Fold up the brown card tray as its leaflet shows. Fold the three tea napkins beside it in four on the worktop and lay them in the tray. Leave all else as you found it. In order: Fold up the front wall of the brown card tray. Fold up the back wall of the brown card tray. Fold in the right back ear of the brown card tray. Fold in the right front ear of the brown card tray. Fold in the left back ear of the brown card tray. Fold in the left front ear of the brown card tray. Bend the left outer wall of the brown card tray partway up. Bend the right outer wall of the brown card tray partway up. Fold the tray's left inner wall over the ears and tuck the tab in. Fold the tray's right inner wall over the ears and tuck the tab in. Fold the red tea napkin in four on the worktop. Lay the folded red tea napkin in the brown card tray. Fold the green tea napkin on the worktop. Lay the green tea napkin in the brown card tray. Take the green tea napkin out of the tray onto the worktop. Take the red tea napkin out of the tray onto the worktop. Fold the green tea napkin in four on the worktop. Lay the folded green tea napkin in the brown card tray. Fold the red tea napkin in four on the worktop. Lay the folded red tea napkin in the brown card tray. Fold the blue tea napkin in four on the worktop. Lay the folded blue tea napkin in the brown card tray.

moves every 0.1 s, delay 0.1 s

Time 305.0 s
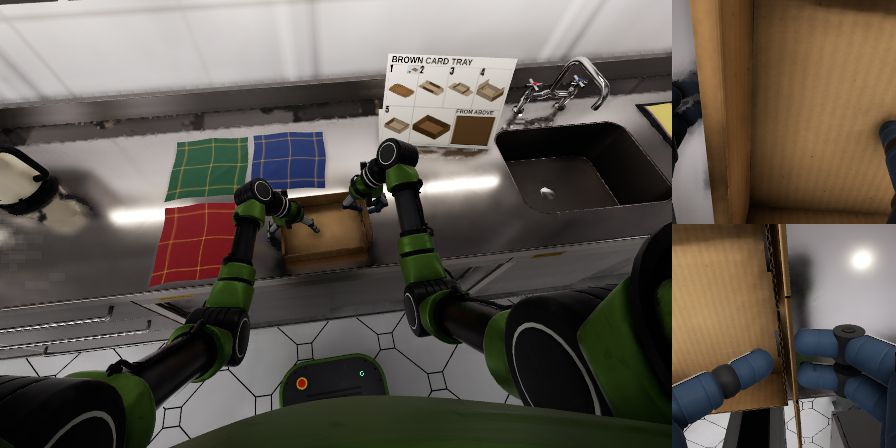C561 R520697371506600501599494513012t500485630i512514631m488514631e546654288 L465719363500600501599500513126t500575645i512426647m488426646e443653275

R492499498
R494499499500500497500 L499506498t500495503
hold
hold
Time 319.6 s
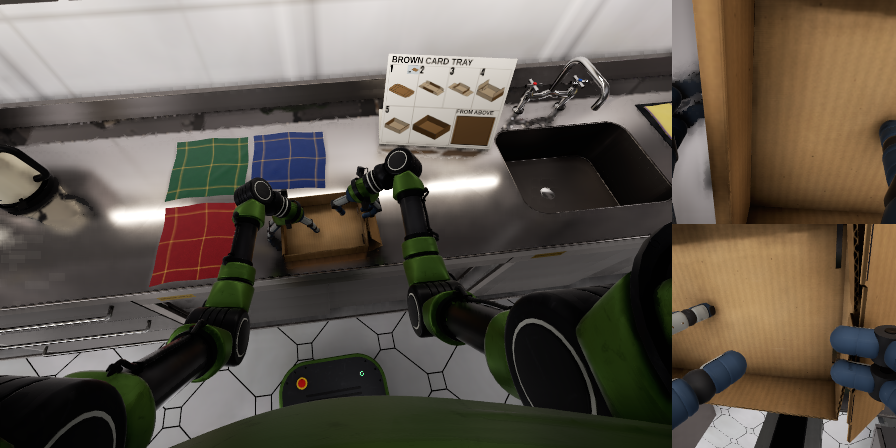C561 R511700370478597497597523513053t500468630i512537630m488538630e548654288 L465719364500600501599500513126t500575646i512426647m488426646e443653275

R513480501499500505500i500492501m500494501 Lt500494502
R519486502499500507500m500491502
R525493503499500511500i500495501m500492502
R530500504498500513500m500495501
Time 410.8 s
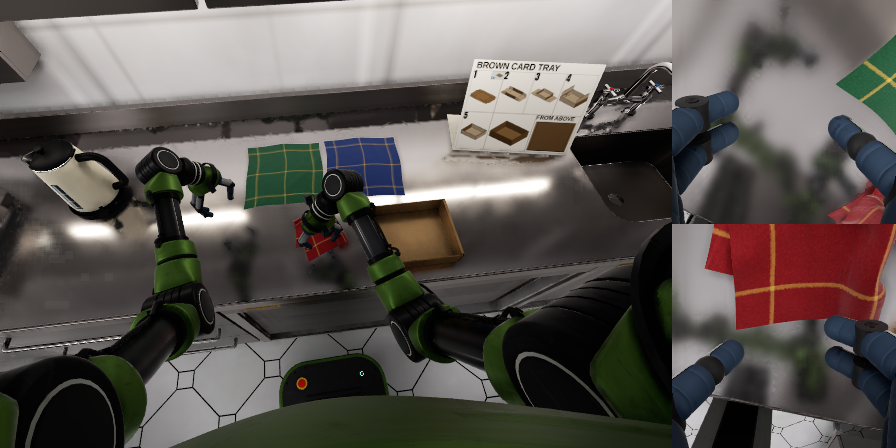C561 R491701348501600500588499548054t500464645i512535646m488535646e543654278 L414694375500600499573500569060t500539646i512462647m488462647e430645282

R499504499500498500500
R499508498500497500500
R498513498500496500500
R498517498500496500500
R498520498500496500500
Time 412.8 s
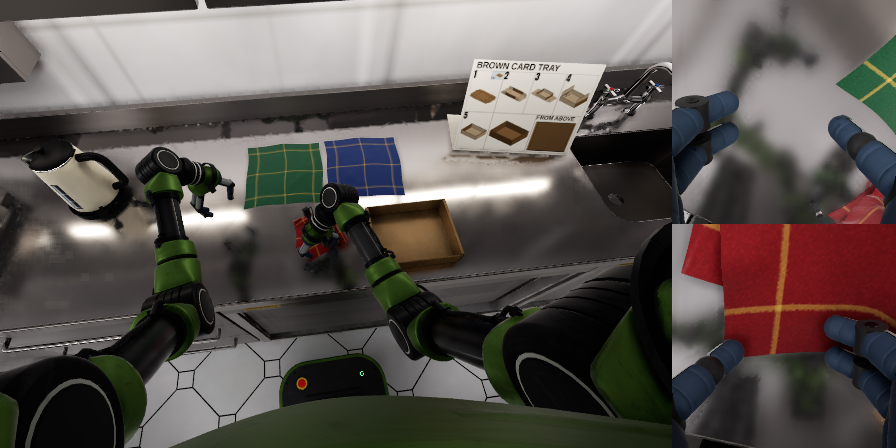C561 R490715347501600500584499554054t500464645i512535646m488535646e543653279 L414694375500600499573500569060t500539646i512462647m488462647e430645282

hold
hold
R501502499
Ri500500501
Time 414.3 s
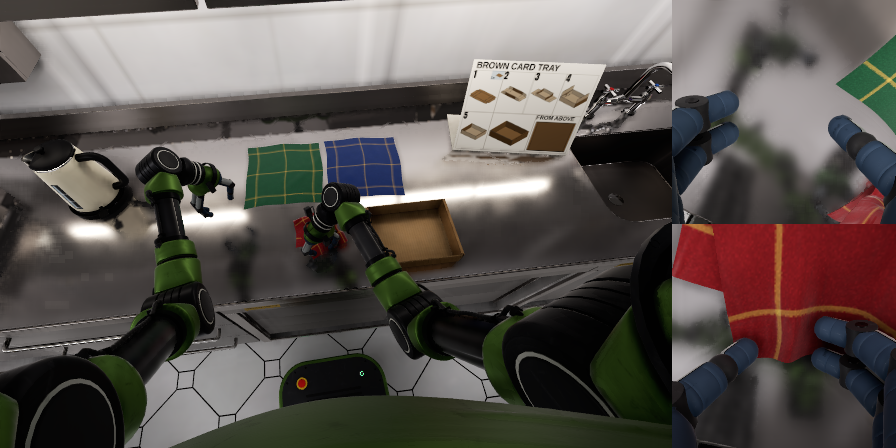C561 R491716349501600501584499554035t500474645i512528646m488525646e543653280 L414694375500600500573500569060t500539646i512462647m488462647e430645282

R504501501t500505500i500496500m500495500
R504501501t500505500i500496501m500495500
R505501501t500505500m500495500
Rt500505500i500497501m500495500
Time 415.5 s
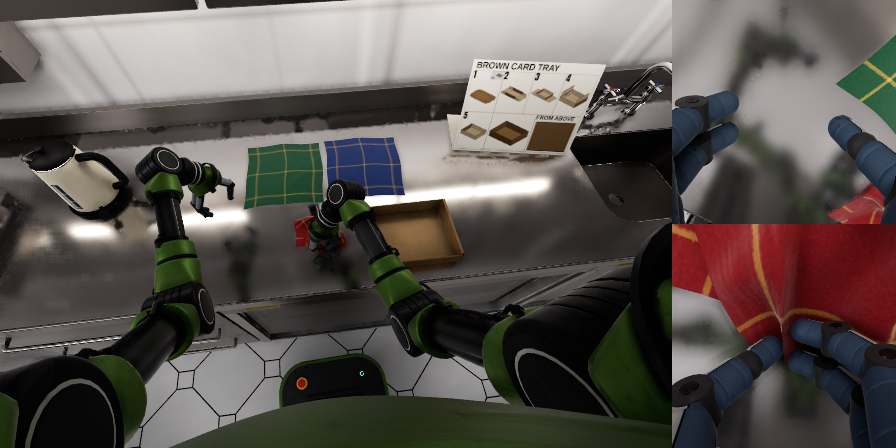C561 R494716351501600501584499554003t500491646i512513646m488509647e543653280 L414694375500600500573500569060t500539646i512462647m488462647e430645282

Rt500502499i500495500m500493499
Ri500495500m500492499
R501502499i500497500
Rt500515493i500492496m500490494
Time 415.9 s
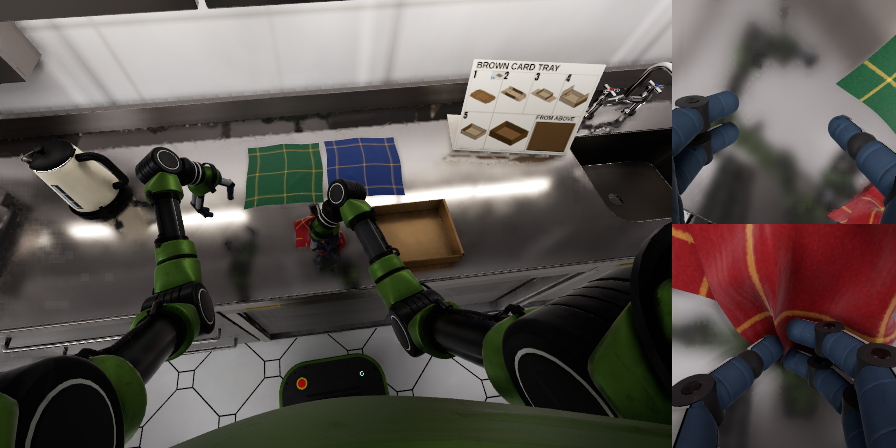C561 R494715351501600501584499554000t500490647i512510647m488505648e543653280 L414694376500600500573500569060t500539646i512462647m488462647e430645282

Rt500526486i500484492m500482490
Rt500533479i500478488m500476485
Rm500476486
hold
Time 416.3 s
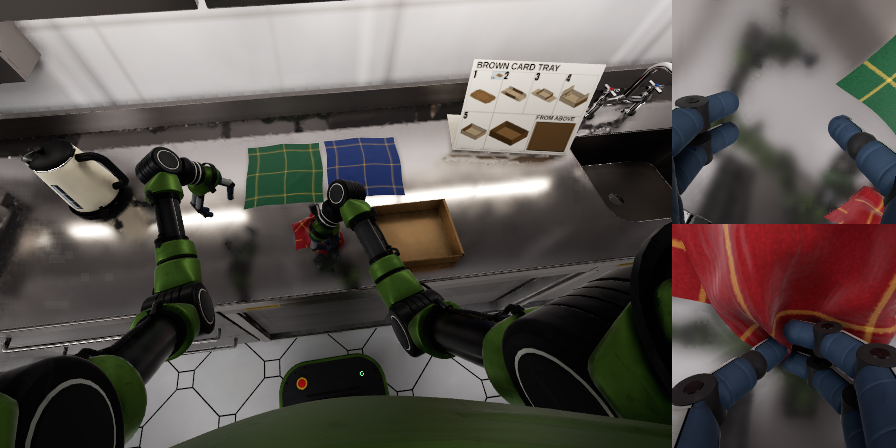C561 R494716351501600501584499554000t500494645i512508645m488505647e543653280 L414694375500600500573500569060t500539646i512462647m488462647e430645282

hold
hold
R502497499 L506499496
R502493499 L511498493500499500500
R502489499499500500500 L516498490500498500500
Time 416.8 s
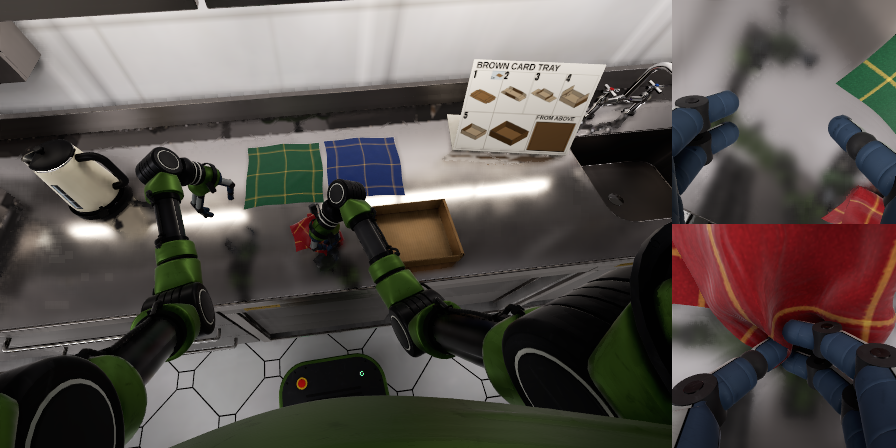C561 R494715351501600501584499554000t500495645i512507645m488504647e543653280 L414694375500600499573500569060t500539646i512462647m488462647e430645282

R502486500t500528482 L518497488
R502484501499500501500 L520496487500497500500
R502483502 L522496486500497500500
R503483503t500527482 L525496485500496500500
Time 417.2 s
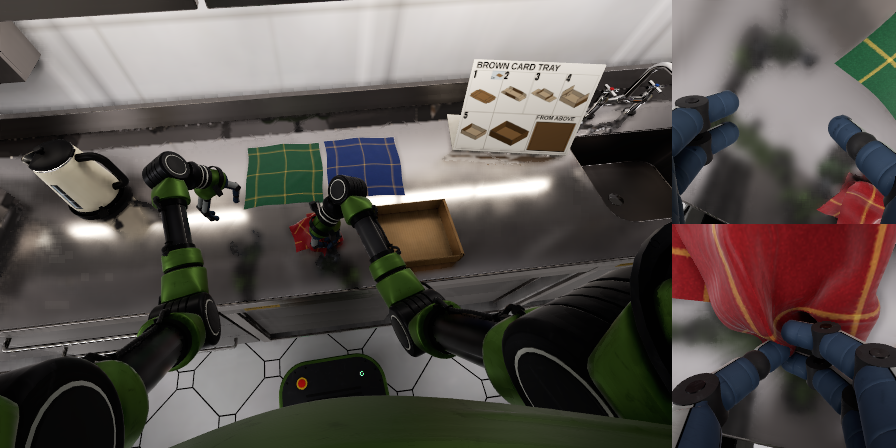C561 R494711351500600500584500554000t500496645i512507645m488504647e544653280 L420694372500600500571500571060t500539646i512462647m488462647e433648278

R504482504 L528496483500496500500
R505482505500501500500 L530495481500496500500
R506481507 L532495481500496500500
R508482508500502500500 L532495480500496500500
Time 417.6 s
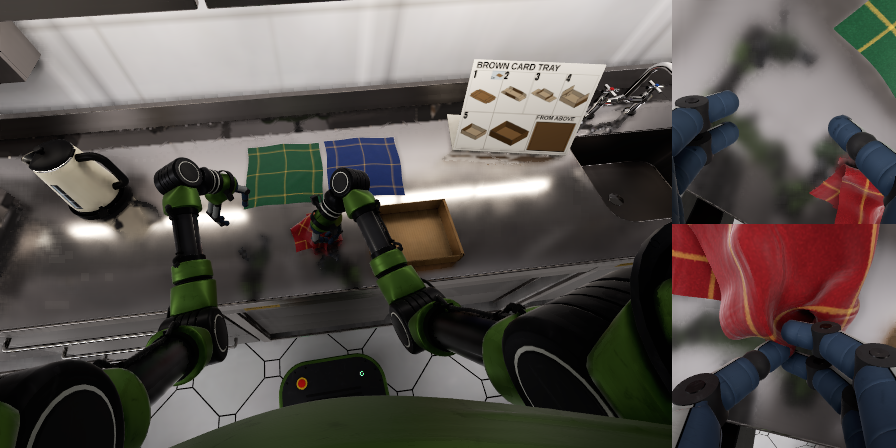C561 R495706352500600500585500553000t500496644i512507645m488504647e544653281 L428693367500600500568500573060t500539646i512462647m488462647e437651272

R509482510 L532495480500496500500
R511483511500502500500 L531495481500496500500
R511484513500502500500 L530496481500496500500
R511486513500502500500 L528496482500497500500
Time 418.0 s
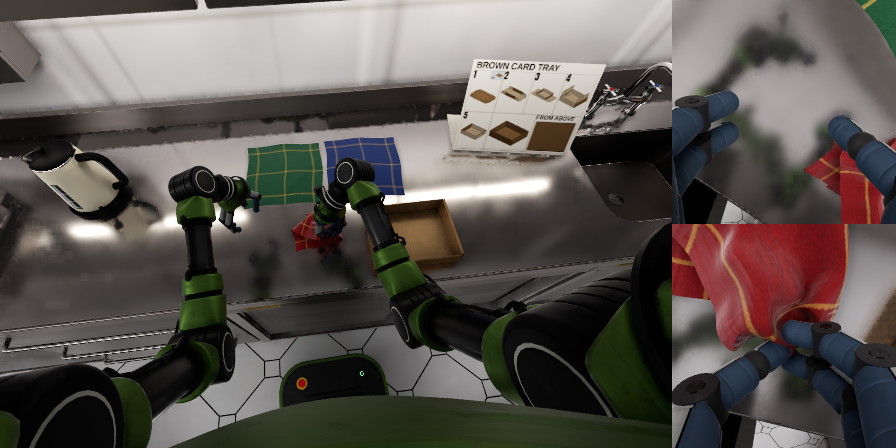C561 R498701356500600500586500552000t500496644i512507645m488504647e544652284 L438691361500600500565500576060t500539646i512462647m488462647e441653265

R511487513500502500500 L526496483500497500500
R511489512500503500500 L524496485500497500500
R510491511 L522497487
R510492511500502499500 L519497488501497500500
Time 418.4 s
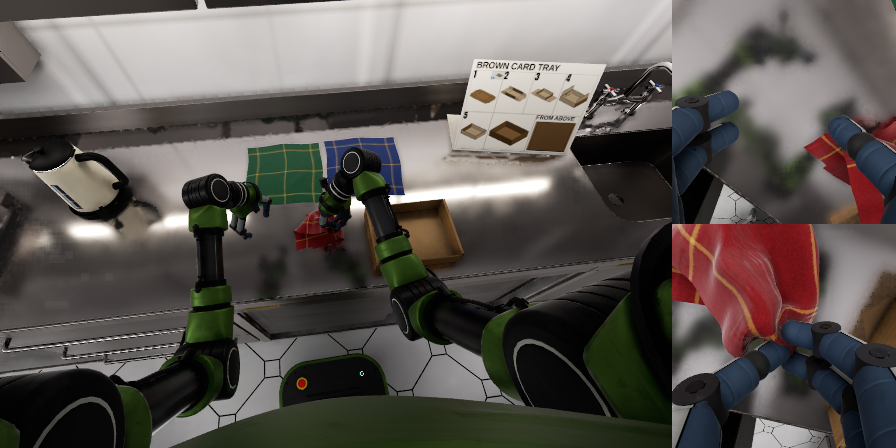C561 R501697360499600500587501549000t500496644i512507645m488504647e544651287 L446690356500600500562500579060t500539646i512462647m488462647e443655259

R509493510500502499500 L517497489
R507495507 L512498492
L507499495
hold
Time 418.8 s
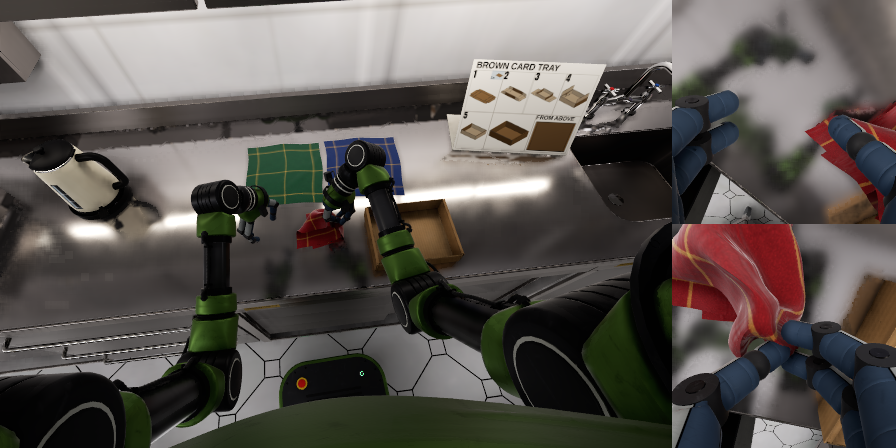C561 R504695363500600499588500548000t500496644i512507645m488504647e544650289 L451690353500600500560500580060t500539646i512462647m488462647e444656255

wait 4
R499500499
L499500499
hold
hold
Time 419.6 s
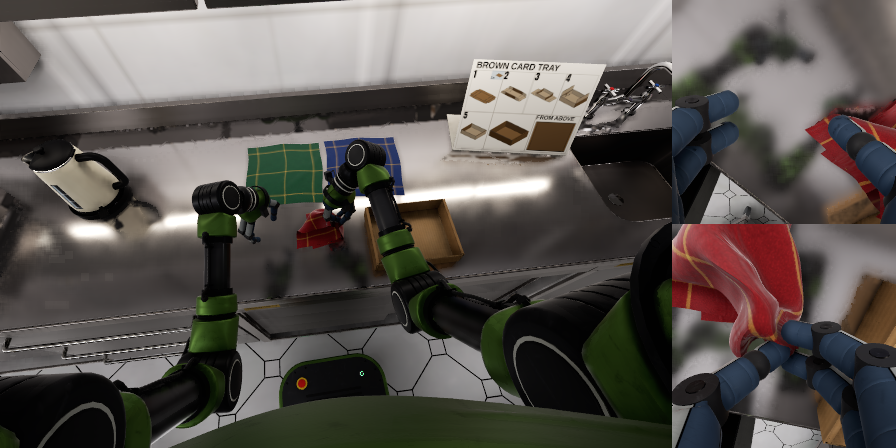C561 R504695363500600499588500548000t500496644i512507645m488504647e544650290 L451690353500600500560500580060t500539646i512462647m488462647e445656255

L500499499
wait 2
R501499501500501501500 L503499498500502500500t500497500i500502500m500502500
R501499502500501502500 L505500497500505500500t500492498i500506499m500506499
R501499504499502503500 L508500496500507500500t500497499i500503499m500502499
R502499504499502503500 L509501496500508500500t500501500i500499500m500500501
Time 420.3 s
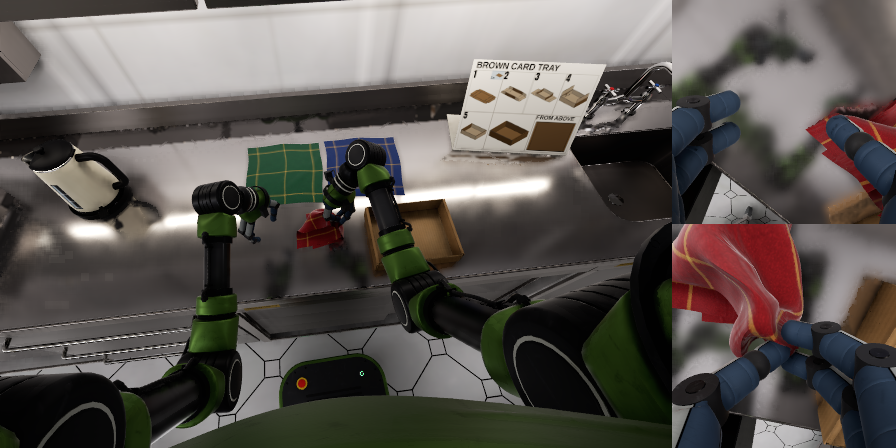C561 R504695363500600499588500547000t500496644i512507645m488504647e544650290 L451690353500600500561500579057t500538646i512463647m488463647e445656255

R502499505499502503500 L511502496500509500500i500498501m500498501
R502499505499502503500 L512503496500510500500
R502499505498502503500 L513503496500511500500
R502499506498503504500 L514504496500512500500
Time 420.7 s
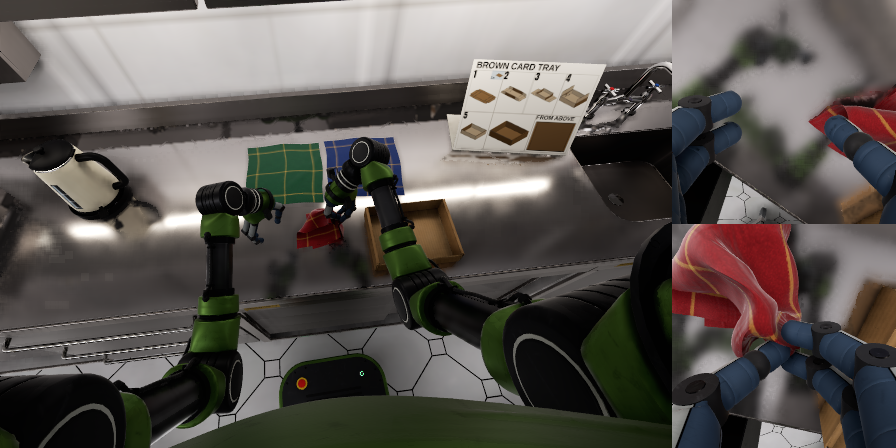C561 R504695365496600498589504545000t500496644i512507645m488504647e545649291 L454690352500600500569500573056t500536645i512464647m488464647e445656255

R503499507498503504500 L516505497499513500500
R503499508498503505500 L517507498499515500500
R503499508498503505500 L519508499500515500500
R503499509498504505500 L520508499500516500500
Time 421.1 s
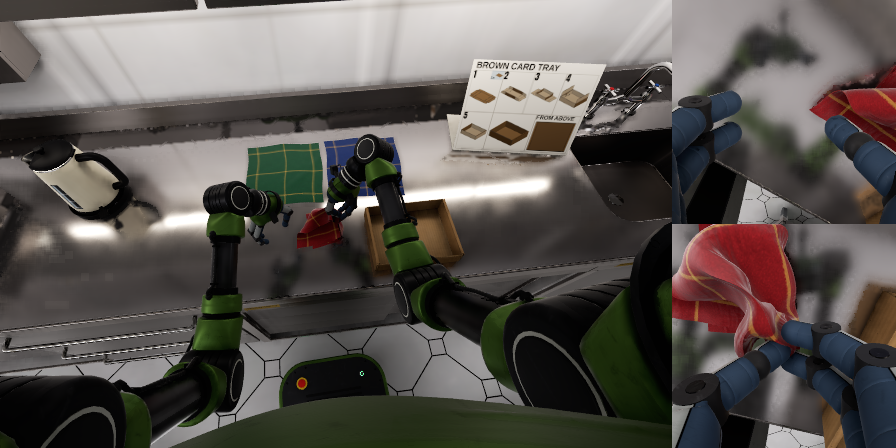C561 R505695368492600496590509542000t500496644i512507645m488504647e545649293 L459692351500600500578500563056t500537645i512464647m488464647e445656256

R503499508498504505500 L521509499500516500500
R503499508499504505500 L521510500500516500500
R503499508499503505500 L521510501500515499500
R503499508499503504500 L521511502500515499500
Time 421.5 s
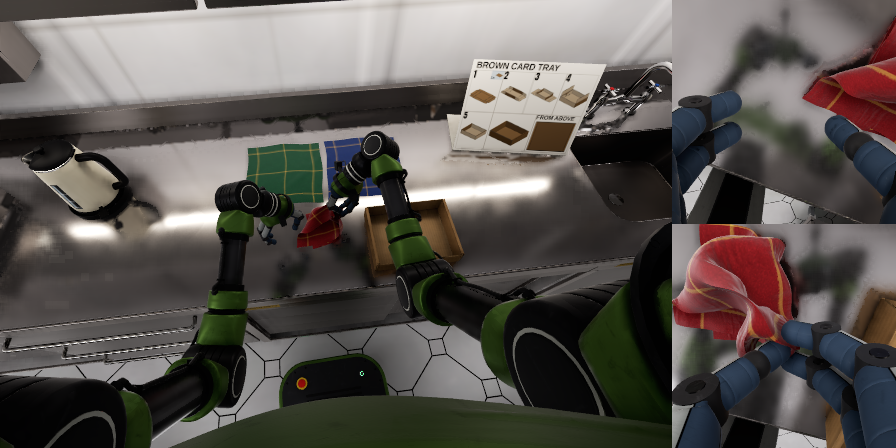C561 R506695370486599494591515538000t500496644i512507645m488504647e546648295 L465695351499600500588501548056t500537645i512464647m488464647e446655258

R503498508498503504500 L521511503500514500500
R502499507498504504500 L521512503500514500500
R502499507499503504500 L519513503500513500500
R502499506499503504500 L518513504500512500500
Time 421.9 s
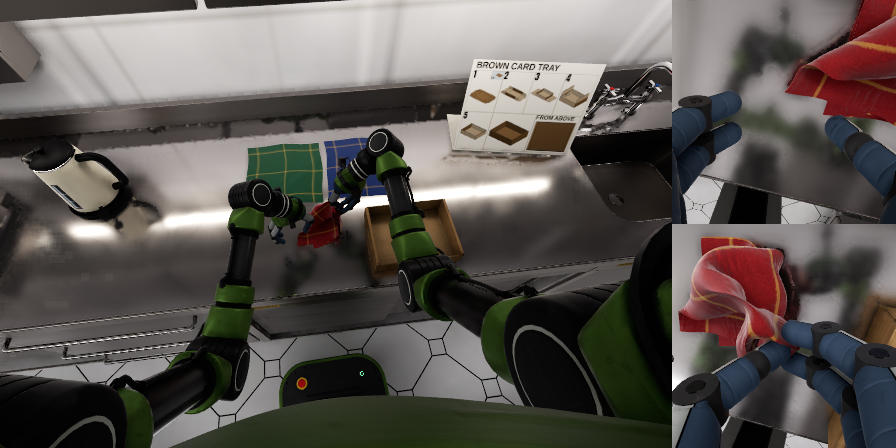C561 R506694373482598493592520535000t500496644i512507645m488504647e547646298 L472699353499600500594501534056t500537645i512464647m488464647e447655261

R502499505499502504500 L517512504500511500500
R502499505499503503500 L516511504500510500500
R501499504499502503500 L515511504500509500500
R501499504499502502500 L514510504500508500500
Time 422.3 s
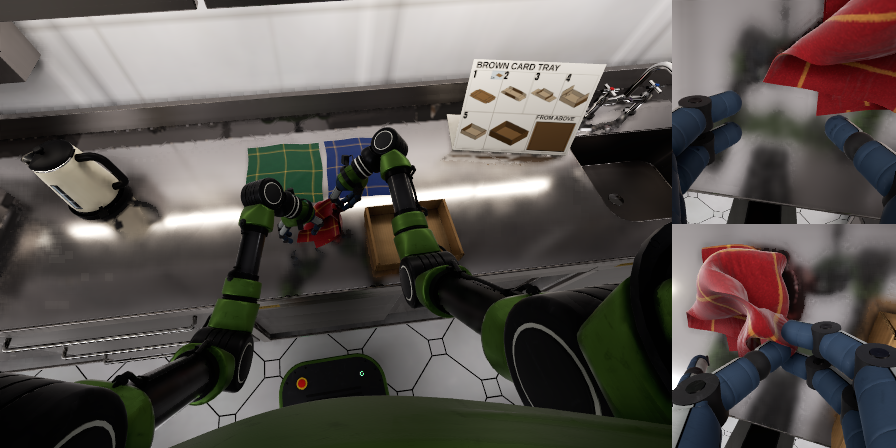C561 R507694375477597492592524532000t500496644i512507645m488504647e548646299 L477703354499600500598501522056t500537645i512464647m488464647e449654265

R501499502500501502500
L505503501
hold
hold
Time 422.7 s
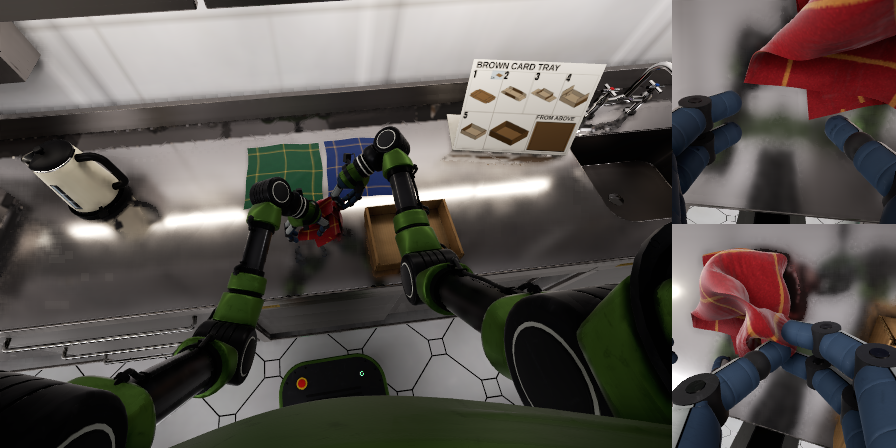C561 R507694376475597492592526531000t500497644i512507645m488504647e548645300 L480705355499600499599501515056t500537645i512464647m488464647e450653267

hold
L501502501
L501504503
L502506505
L503507506501501500500
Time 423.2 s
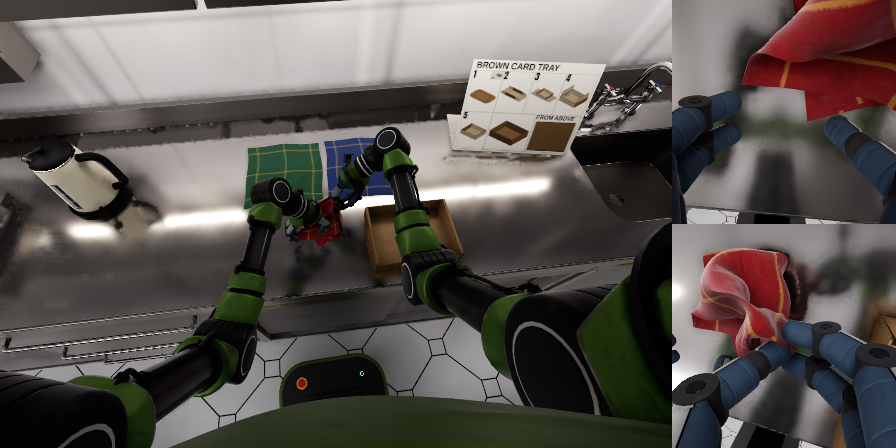C561 R507694377475596492592526531000t500497644i512507645m488504647e548645300 L481706356499600500599501515056t500537645i512464647m488464647e450653268

L503509506
L503510507
L502511507
L502512506
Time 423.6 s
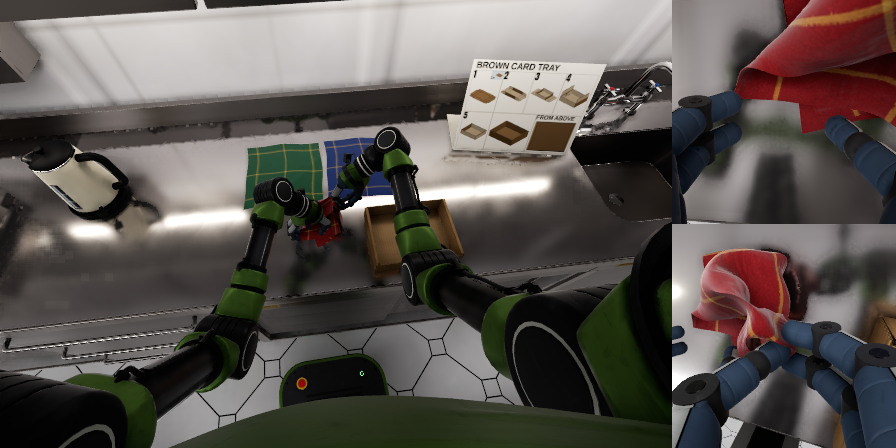C561 R507694376475596492592526531000t500497644i512507645m488504647e548645300 L482709358499600500599501514056t500537645i512464647m488464647e450652270

L502512505
L501511504
L501510503
L501508503
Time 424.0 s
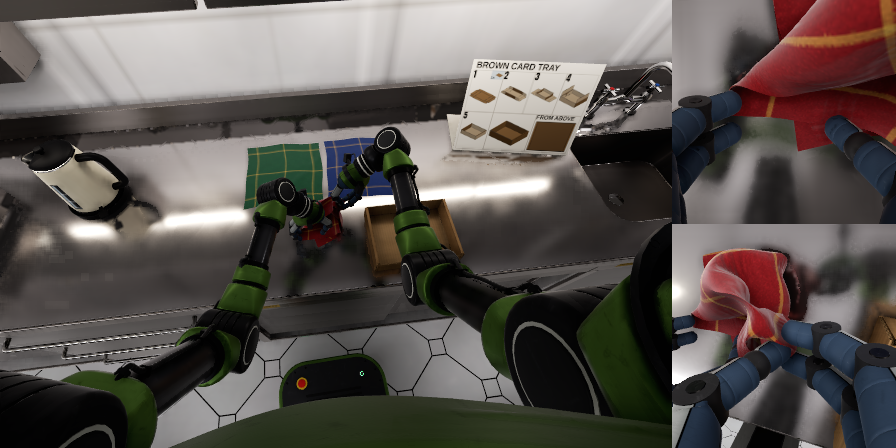C561 R507694376475596492592526531000t500497644i512507645m488504647e548645300 L482713360499600500599501514056t500537645i512464647m488464647e451651272

hold
hold
hold
hold
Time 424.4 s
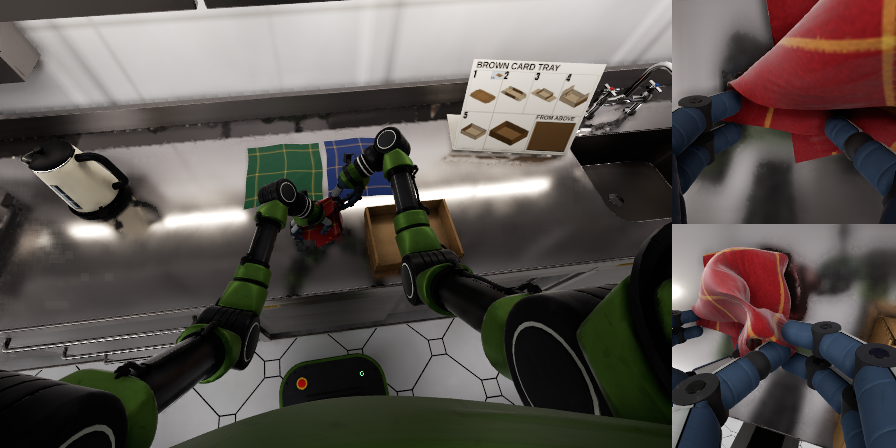C561 R507694376475596492592526531000t500497644i512507645m488504647e548645300 L483715361499600500599501514056t500537645i512464647m488464647e451650273

L499500499
L499501499
L499502499
L500502499
L500502499
L500503498
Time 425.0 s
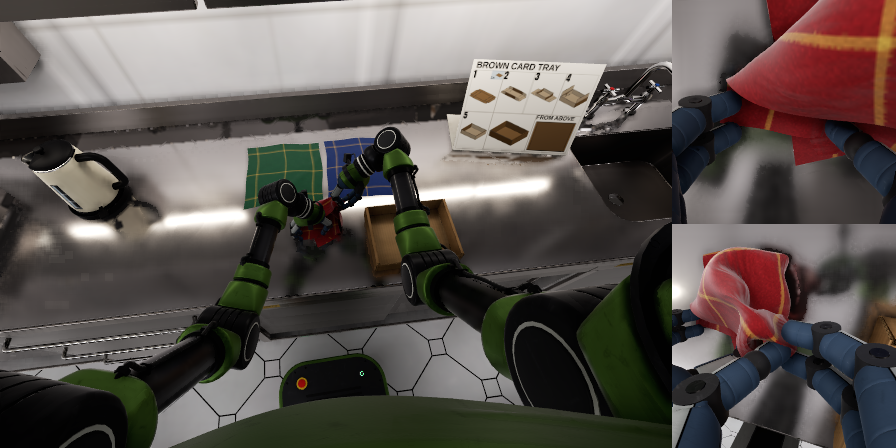C561 R507694376475596492592526531000t500497644i512507645m488504647e548645300 L483716361499600500599501514056t500537645i512464647m488464647e451650273

hold
Lt500501500
Li500500499
hold
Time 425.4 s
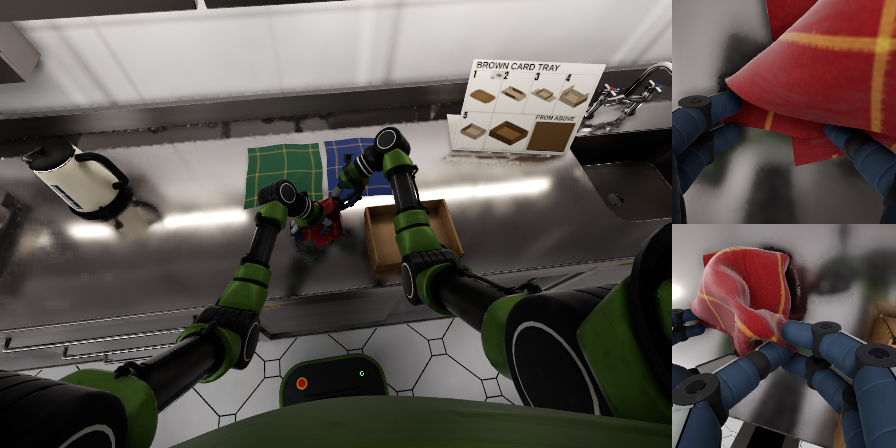C561 R507694377475596492592526531000t500497644i512507645m488504647e548645300 L483716361499600501599501514056t500537645i512464646m488464647e451650273

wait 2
Lt500496501i500505501m500505500
hold
Lt500495500i500505500m500505500
L499502498t500495500i500505500m500505500
Lt500495500i500506500m500505500
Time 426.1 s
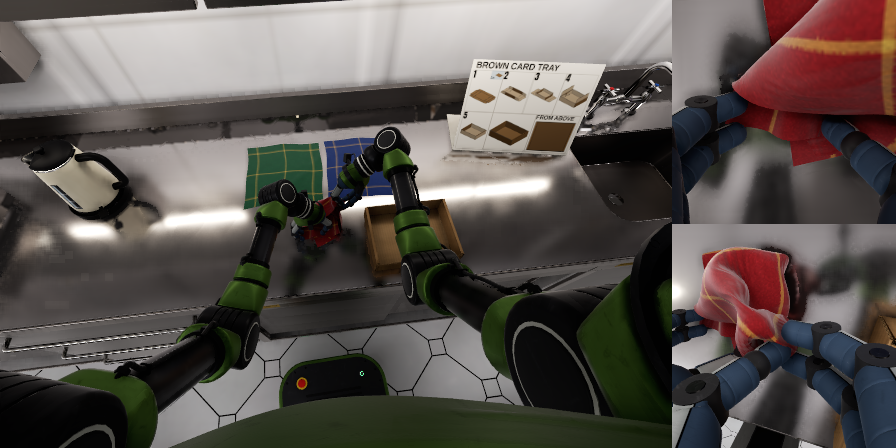C561 R507694377475596492592526531000t500497644i512507645m488504647e548645300 L483716361500600501599500514049t500534646i512468647m488468647e451650273

Lt500495500m500505500
Lt500495500i500505500m500505500
Lt500495500i500505500m500505500
Lt500495500i500505500m500505500
